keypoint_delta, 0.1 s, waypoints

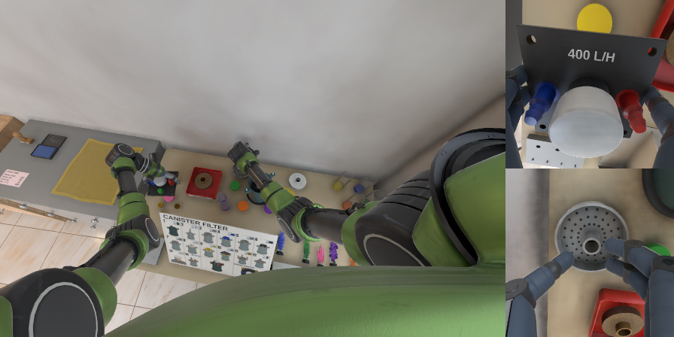R -55 915 489, 0 100 0, 8 0 -100, 31, tips 0 -25 146, 12 23 146, -12 24 146. L -406 873 377, 0 100 0, 100 0 -1, 113, tips 0 64 146, 12 -66 147, -12 -66 147. Base. Head -14 63. Camera 984, 0 89 45, 100 0 0

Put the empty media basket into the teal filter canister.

R500528501500500498500500498t500501500i500499500m500499500 L500498500485500499514500501t500454499i500535502m500535502 B500500500 E500500
